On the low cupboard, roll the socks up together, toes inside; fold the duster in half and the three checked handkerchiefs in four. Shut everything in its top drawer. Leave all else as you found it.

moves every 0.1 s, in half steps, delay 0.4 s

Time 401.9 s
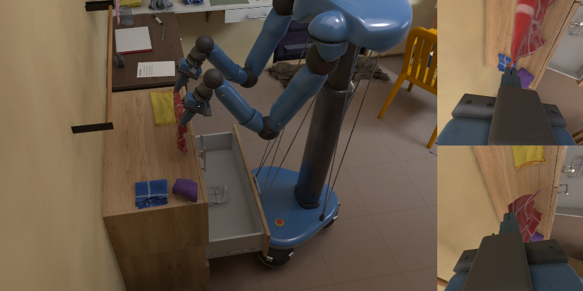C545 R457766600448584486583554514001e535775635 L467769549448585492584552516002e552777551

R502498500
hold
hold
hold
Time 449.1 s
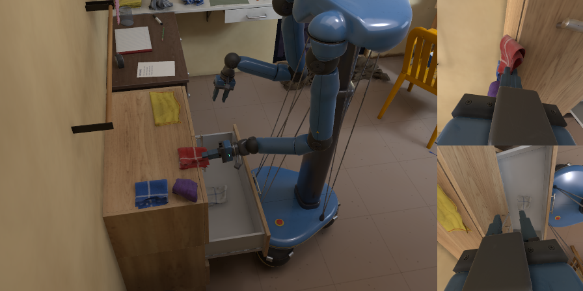C545 R502823652473596495595527518040e596782656 L484832563403514482514599503003e604784543

L533492506501500492500
L539492507502500490500
L547492509502500488500
L549494509502500488500
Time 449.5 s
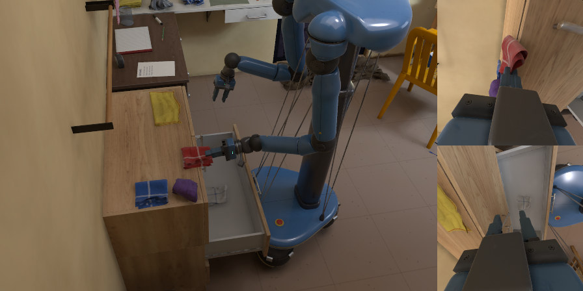C545 R502823652473596495595527518040e596782656 L489830564403516482516599503003e608783540

L543496508502500488500
L533500506503500486500
L524502504503500482500
L516506503504500480500
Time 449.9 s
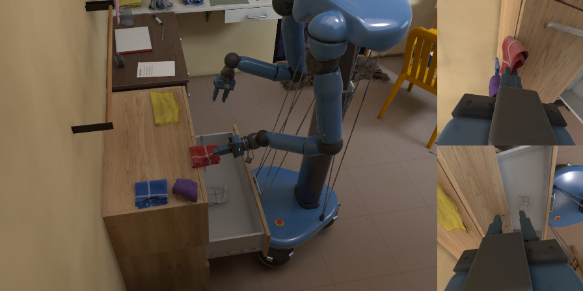C545 R502823652473596495595527518040e596782656 L498829566405524482524597505003e613781534

L513508504504500478500
L513508504504500478500
L513510504504500478500
L509512504504500478500
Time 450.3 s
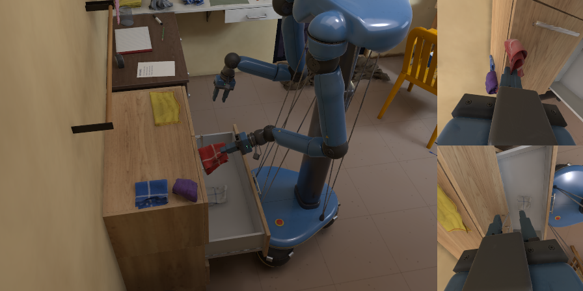C545 R502823652473596495595527518040e596782656 L505828567407533483532594506003e615779527

L506512503504500478500
L502508502503500486500
hold
hold
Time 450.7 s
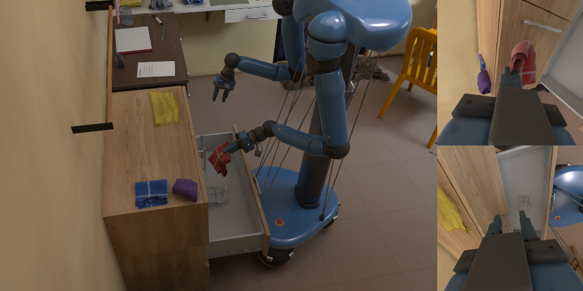C545 R502823652473596495595527518040e596782656 L509830568415550484549587509003e617779527

hold
hold
hold
R500504500 L502504500
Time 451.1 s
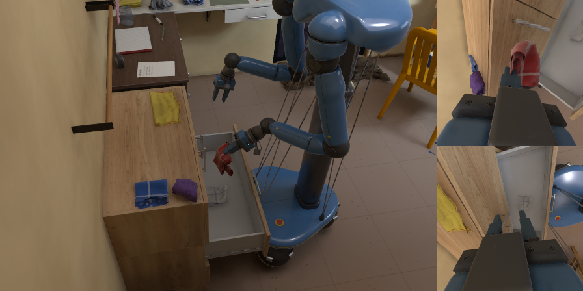C545 R502823652473596495595527518040e596782656 L509832568420559485558581511003e617779529

R500512500e500512500 L502512500e500512500
R500520500e500524500 L500520500e502522500
R500528500e500532500 L500528500e502532500
R500536500e500538500 L500536500e500536500
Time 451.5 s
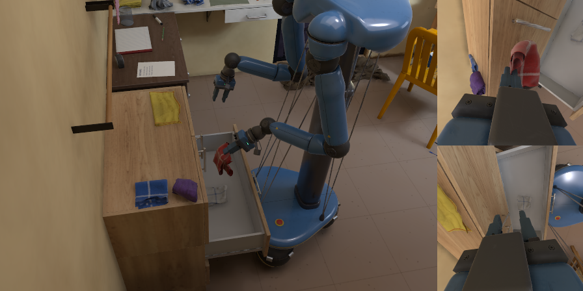C545 R502823652473596495595527518040e596782656 L509832568420559485558581511003e617779529

R500544500e500540500 L500544500e500542500
R500550500e502540500 L500550500e500542502
R500548500e502540500 L500548500e500540502
R500542500e500540500 L500542500e500540500
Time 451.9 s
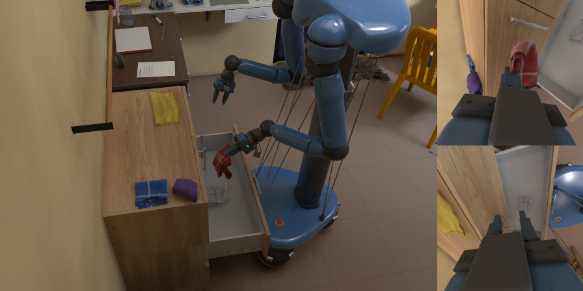C545 R502827652473596495595527518040e596786656 L510837568420559485558581511003e617783528

R500538500e500540500 L500538500e500540500
R500540500e500540500 L500538500e500540500
R500540500e500540500 L500540500e500540500
R500538500e500540500 L500538500e500540500
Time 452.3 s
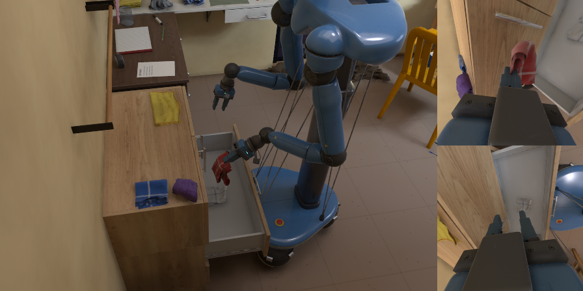C545 R502837652473596495595527518040e596795656 L510846568420558485557581511003e617792529

R500540500e500540500 L500540500e500540500
R500538500e500540500 L500540500e500540500
R502536500e500540500 L500538500e500540500
R500540500e500540500 L500538500e500540500
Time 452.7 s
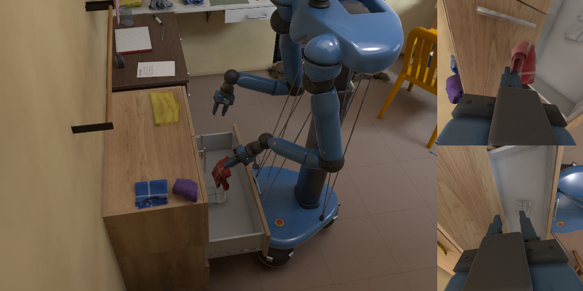C545 R502847652473596495595527518040e596804656 L510856568420558485557581511003e617801529

R500540500e500540500 L500538500e500540500
R500540500e500540500 L500540500e500540500
R500538500e500540500 L500540500e500540500
R500540500e500540500 L500540500e500540500
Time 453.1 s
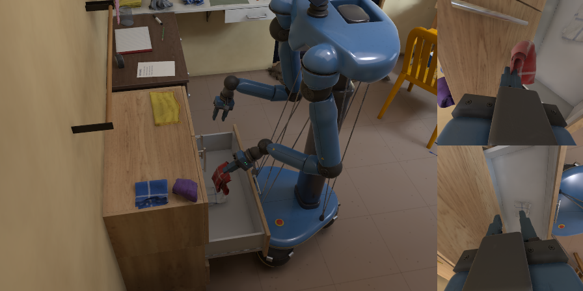C545 R502854652473596495595527518040e596813656 L509864568420558485557581511003e617810529

R500540500e500540500 L502540500e500540500
R500540500e500540500 L502540500e500540500
R500538500e500540500 L500538500e500540500
R500536500e500540500 L500536500e502540500
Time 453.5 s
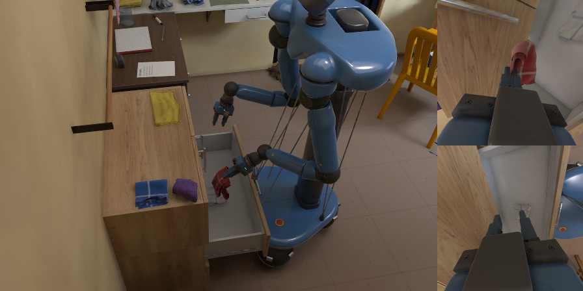C545 R502865652473596495595527518040e596822656 L509874568420558485557581511003e617819529

R500536500e500540500 L500536500e502540500
R500540500e500540500 L500540500e500540500
R500542500e500540500 L500542500e500540500
R500540500e500540500 L500540500e500540500
